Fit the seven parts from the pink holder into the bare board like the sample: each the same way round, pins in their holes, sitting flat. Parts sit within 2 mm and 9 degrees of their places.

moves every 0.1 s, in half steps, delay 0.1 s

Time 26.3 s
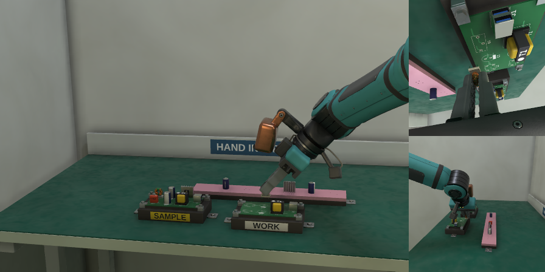C514 R527609556436576514478500402007

R469502482
hold
hold
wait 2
R494502499
R488504501
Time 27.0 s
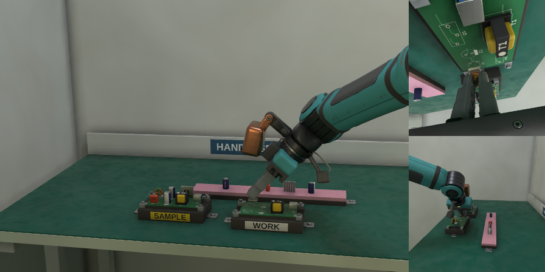C514 R522610553436575514478500402007

R488506501
R490506502
R494506499
R498508498
R500508498
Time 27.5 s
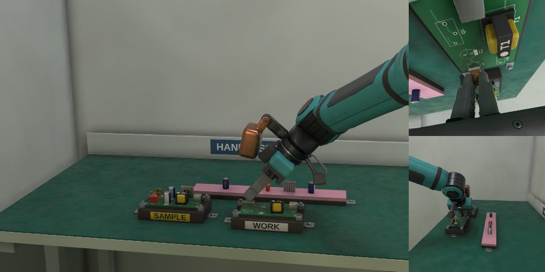C514 R520611554436575514478500402007

R500510498
hold
hold
hold
R500500498500500500510
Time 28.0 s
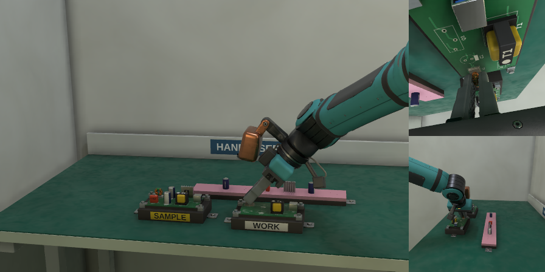C514 R520613554435575514478500402007

R500500498500500500509
hold
hold
hold
R500490500
R500478500
